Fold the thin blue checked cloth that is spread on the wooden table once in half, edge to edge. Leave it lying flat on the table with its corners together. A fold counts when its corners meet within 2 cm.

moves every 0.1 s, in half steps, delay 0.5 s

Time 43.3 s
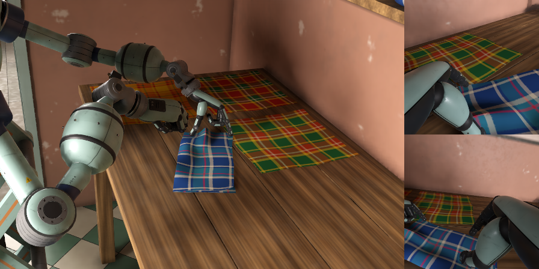C529 R489654537522586546597475500017t515525624i515570625m506543574r490540566e431652442 L514685585505589454400505499073t515513621i515395624m507456575r490460566e405637630

R558534570506492496500 L491494500502492486500t499499501
R554536566506492496500 L492494499501494487500
R549540562506490496500 L492496499500496491500
R544544559506490496500
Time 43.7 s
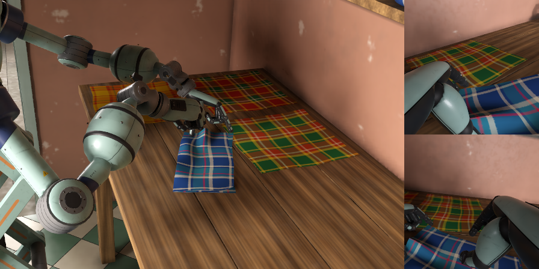C529 R501659550520585549597475504017t515525624i515570625m506543574r490540566e435655453 L514684586516588455401515494073t516513622i515395624m507456575r490460566e402640633

R539544550507490494500 Lt499498500
R528544539509490495500
R519542526506492496500
R508534512
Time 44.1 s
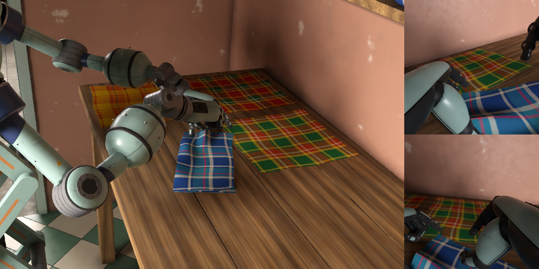C529 R515668567518582554596473510017t515525624i515570625m506543574r490540566e440655470 L514682587527586457404525489073t515513623i515395624m507456575r490460566e397644634

R498526504 Lt499498500
R496520498
R496512498 Lt499498500
R498504499 Lt498497500
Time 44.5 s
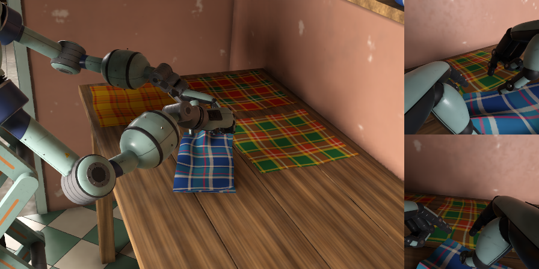C529 R522677577516579559594470515017t515525624i515570625m506543574r490540566e442655478 L513682587528586457404526488072t516513622i515395624m507456575r490460566e396645634

Lt498496501
R496500498t499500500
hold
hold
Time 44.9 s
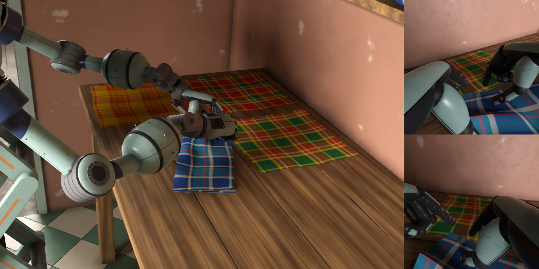C529 R523683578516579559594469516017t515525624i515570625m506543574r490540566e440656479 L513682587528586457404526488071t516512622i515395624m507456575r490460566e396645634

hold
Rt499499501
hold
Rt498499501
hold
Rt498498500
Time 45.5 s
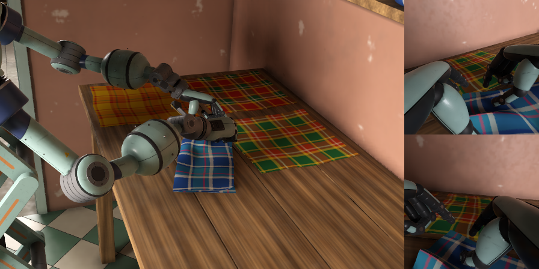C529 R523683578516579559594469516016t516525625i515570625m506543574r490540566e440656479 L513682587528586457404526488069t516509623i515395624m507456575r490460566e397645634

hold
R503500499
R509500500
R512500499t498498499
R512500499
R512500499t498499499
R512500499
R512500499t497500500
